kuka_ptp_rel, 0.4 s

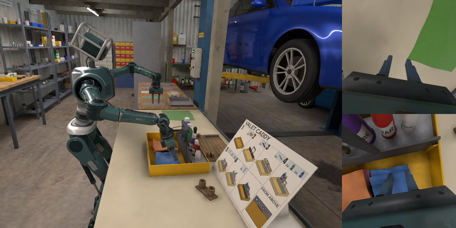R joints 69 77 -80 80 86 -59 4, 502 -526 49, 34 0 -94, 1 -100 0, 32. L joints 106 44 -108 100 -79 82 -37, 471 202 141, -1 0 -100, 100 0 -1, 36. Torso joints 407. Base. Camera 306 -1448 588, 17 93 -31, 99 -16 4

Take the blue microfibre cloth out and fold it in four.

R: PTP_REL {A1 -0.88, A2 -0.50, A3 -0.23, A4 -0.67, A5 -0.03, A6 1.14, A7 -0.15}
